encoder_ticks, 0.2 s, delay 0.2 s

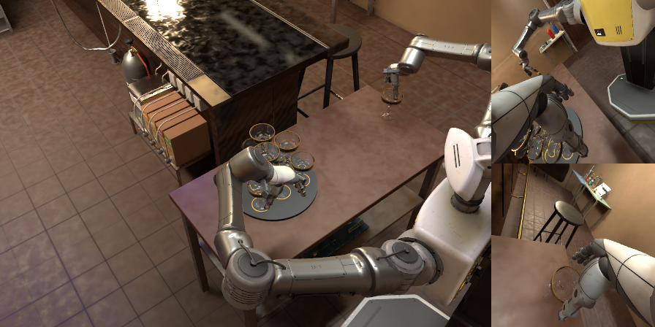R joints 87 97 -98 85 -105 56 -117, 596 -620 159, -1 0 -100, 69 -73 -1, 103, tips 9 -9 133, 25 111 135, 6 111 136, -11 111 131. L joints 95 81 -89 106 -38 69 107, 477 199 281, 0 0 -100, 29 96 0, 103, tips 9 8 134, 25 -111 135, 7 -111 135, -11 -112 131. Torso joints 614. Base. Camera -78 864 1368, 50 -46 -73, -72 -69 -5
3036,3148,935,3021,852,2691,711,103,9,-9,133,25,111,135,6,111,136,-11,111,131,3130,2968,1037,3257,1613,2833,3263,103,9,8,134,25,-111,135,7,-111,135,-11,-112,131,614,0,0,2048

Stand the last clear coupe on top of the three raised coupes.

3017,3149,930,3006,853,2663,704,103,9,-9,133,25,110,135,6,111,136,-11,111,131,3131,2968,1037,3256,1612,2834,3263,103,9,8,134,25,-111,136,7,-111,135,-11,-112,131,614,0,0,2048
